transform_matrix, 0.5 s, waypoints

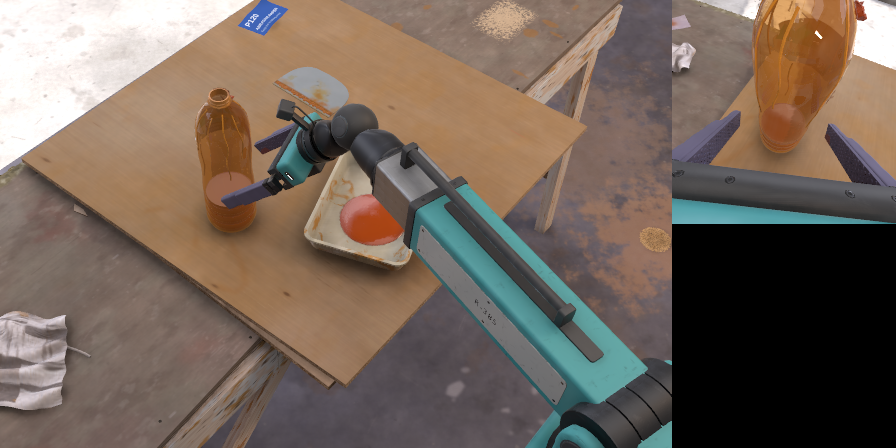R 805 -92 163, 68 24 -69, 33 -94 0, 128. Camera 7 641 1343, 40 -49 -77, -76 -65 2
matrix: 0.650 0.332 0.684 0.805 0.231 -0.943 0.238 -0.092 0.724 0.003 -0.690 0.163; gripper: 0.128

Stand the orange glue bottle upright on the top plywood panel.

matrix: 0.656 0.332 0.678 0.743 0.229 -0.943 0.240 -0.114 0.719 -0.002 -0.695 0.205
